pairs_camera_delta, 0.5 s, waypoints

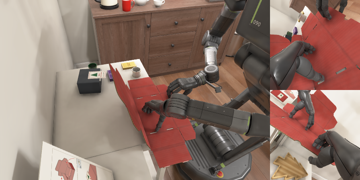R 199 43 930, -55 72 43, -78 -25 -57, 34, tips 15 22 124, 21 71 125, 4 71 125, -12 72 122, -28 74 109. L 84 130 812, -26 74 62, 25 67 -70, 85, tips 13 3 125, 20 -99 126, 4 -96 125, -12 -99 121, -27 -96 107. Base. Camera 1444, 0 -73 -68

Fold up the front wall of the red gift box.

R: position x=-25 y=-15 z=-23 rotation rx=+1.7 ry=+3.8 rz=-4.1 grip=+1 thumb thumb_x=+0 thumb_y=+0 thumb_z=+0 index index_x=+0 index_y=+0 index_z=+0 middle middle_x=+0 middle_y=+0 middle_z=+0 ring ring_x=+0 ring_y=+0 ring_z=+0 little little_x=+0 little_y=+0 little_z=+0 | L: position x=+1 y=+9 z=+7 rotation rx=-0.8 ry=+0.2 rz=-0.5 grip=-14 thumb thumb_x=+2 thumb_y=-4 thumb_z=+0 index index_x=+1 index_y=+3 index_z=+1 middle middle_x=+0 middle_y=-2 middle_z=+0 ring ring_x=+0 ring_y=+0 ring_z=+0 little little_x=-1 little_y=-3 little_z=-2 | base forward=+0 left=+0 turn_left=+0.0
